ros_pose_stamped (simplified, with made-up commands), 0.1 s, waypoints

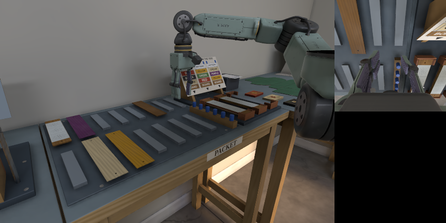R 687 -28 69, 0 0 -100, 1 -100 0, 53. Base. Camera 151 440 260, 75 -55 -36, -59 -80 -1
pose: {position: {x: 0.6871, y: -0.0279, z: 0.0685}, orientation: {x: 1.000, y: 0.005, z: -0.002, w: 0.001}}
gripper: {position: 0.0534}
base: {forward: 0.0000, left: 0.0000, turn_left: 0.000}

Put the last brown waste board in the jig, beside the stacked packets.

pose: {position: {x: 0.7255, y: 0.0384, z: 0.0589}, orientation: {x: 1.000, y: 0.009, z: 0.001, w: -0.001}}
base: {forward: 0.0004, left: -0.0006, turn_left: 0.000}
